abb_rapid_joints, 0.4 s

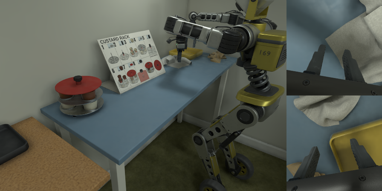R joints 98 32 -94 75 -83 92 -53, 535 -186 123, 0 0 -100, 100 10 0, 61. L joints 99 11 -106 79 -78 78 -70, 478 9 60, 0 0 -100, 70 -71 0, 35. Torso joints 348. Base. Camera -344 1077 463, 66 -59 -46, -66 -75 0
T_ROB_R: MoveAbsJ [98.4,32.5,-94.2,75.1,-83.4,92.2,-53.1], vmax, fine, tool0;
T_ROB_R: g_MoveTo 60.7;
T_ROB_L: MoveAbsJ [99.5,10.6,-106.2,79.0,-78.1,77.8,-69.7], vmax, fine, tool0;
T_ROB_L: g_MoveTo 34.5;
Set_torso [348.3];
Set_base [0.0,0.0,0.0];

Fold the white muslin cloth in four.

T_ROB_L: MoveAbsJ [96.8,9.7,-107.4,76.9,-79.4,76.1,-69.0], vmax, fine, tool0;
Set_base [-0.2,0.0,0.0];
